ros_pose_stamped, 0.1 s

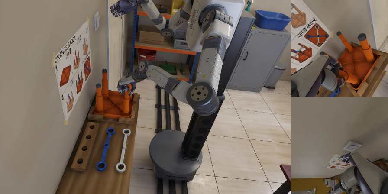R 506 -66 544, -3 99 14, 90 8 -43, 96, tips 15 -12 123, 21 106 124, 4 106 125, -13 107 122, -28 104 102. L 425 222 178, -1 1 -100, -94 35 1, 18, tips 16 -30 123, 25 -63 125, 5 -63 124, -10 -40 62, -21 -39 56. Base. Camera 347 1073 839, -2 -78 -62, -99 -5 10
right_pose: {position: {x: 0.5056, y: -0.0657, z: 0.5442}, orientation: {x: -0.551, y: -0.356, z: -0.393, w: 0.644}}
right_gripper: {position: 0.0960}
right_thumb: {thumb_x: 0.0149, thumb_y: -0.0120, thumb_z: 0.1231}
right_index: {index_x: 0.0211, index_y: 0.1056, index_z: 0.1242}
right_middle: {middle_x: 0.0039, middle_y: 0.1063, middle_z: 0.1253}
right_ring: {ring_x: -0.0126, ring_y: 0.1067, ring_z: 0.1216}
right_little: {little_x: -0.0281, little_y: 0.1044, little_z: 0.1022}
left_pose: {position: {x: 0.4249, y: 0.2220, z: 0.1784}, orientation: {x: -0.571, y: 0.821, z: 0.008, w: 0.000}}
left_gripper: {position: 0.0182}
left_thumb: {thumb_x: 0.0162, thumb_y: -0.0300, thumb_z: 0.1234}
left_index: {index_x: 0.0246, index_y: -0.0630, index_z: 0.1250}
left_middle: {middle_x: 0.0054, middle_y: -0.0634, middle_z: 0.1239}
left_ring: {ring_x: -0.0100, ring_y: -0.0402, ring_z: 0.0619}
left_little: {little_x: -0.0208, little_y: -0.0394, little_z: 0.0557}
base: {forward: 0.0000, left: 0.0000, turn_left: 0.000}

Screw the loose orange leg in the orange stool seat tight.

right_pose: {position: {x: 0.5057, y: -0.0660, z: 0.5440}, orientation: {x: -0.551, y: -0.356, z: -0.393, w: 0.644}}
left_pose: {position: {x: 0.4250, y: 0.2219, z: 0.1784}, orientation: {x: -0.395, y: 0.918, z: 0.003, w: 0.001}}
left_gripper: {position: 0.0033}
left_thumb: {thumb_x: 0.0162, thumb_y: -0.0500, thumb_z: 0.1164}
left_index: {index_x: 0.0216, index_y: -0.0510, index_z: 0.1210}
left_middle: {middle_x: 0.0054, middle_y: -0.0544, middle_z: 0.1209}
left_ring: {ring_x: -0.0100, ring_y: -0.0402, ring_z: 0.0589}
left_little: {little_x: -0.0209, little_y: -0.0391, little_z: 0.0542}
